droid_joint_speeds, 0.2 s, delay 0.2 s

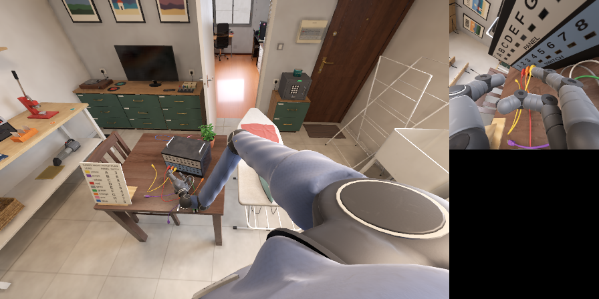R joints 65 20 -140 84 75 -69 -140, 867 -128 860, 97 -9 -21, -23 -50 -84, 24, tips 0 -48 167, 15 23 178, -15 -25 119. Torso joints 910. Base. Camera 127 -50 1731, 61 -39 -69, -54 -84 0

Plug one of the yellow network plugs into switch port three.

[0.03, 0.09, 0.33, 0.04, -1.40, -0.06, -0.59, 0.85, 0.000, 0.000, 0.000, 0.000, 0.000, 0.000, 0.000, 0.000, 0.000, 0.000, 0.000, 0.000, 0.00]
